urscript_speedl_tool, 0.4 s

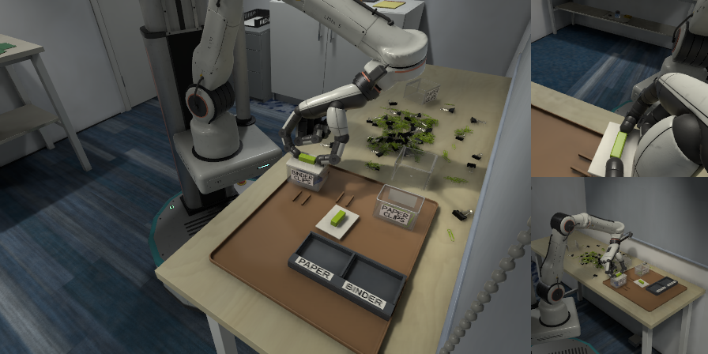R 82 431 599, -23 89 -39, -86 0 51, 22, tips 24 36 154, 24 96 156, 9 64 89, -15 62 79, -31 60 72. Camera 507, -2 62 79, 100 3 0

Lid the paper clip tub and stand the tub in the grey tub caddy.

speedl(in_tool([0.059, -0.161, 0.020, -0.11, 0.01, 0.21]), a=5)
rq_move(204)
set_thumb([-0.003, -0.009, 0.001])
set_index([-0.003, 0.008, 0.000])
set_middle([0.000, -0.005, 0.022])
set_ring([-0.001, -0.009, 0.022])
set_little([0.001, -0.010, 0.010])
